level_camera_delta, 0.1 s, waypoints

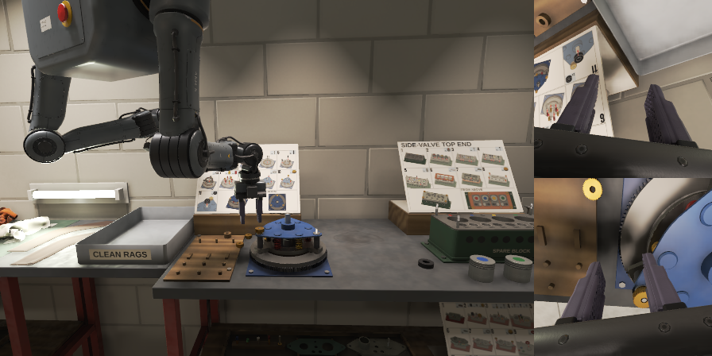R -58 292 895, 0 100 0, 98 0 22, 43. L -355 160 1142, 22 95 24, -75 0 66, 52. Base. Camera 419, 0 18 98, 100 2 0

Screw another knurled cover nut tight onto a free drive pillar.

R474525533500426500500 L499500500500500500501 B500500500
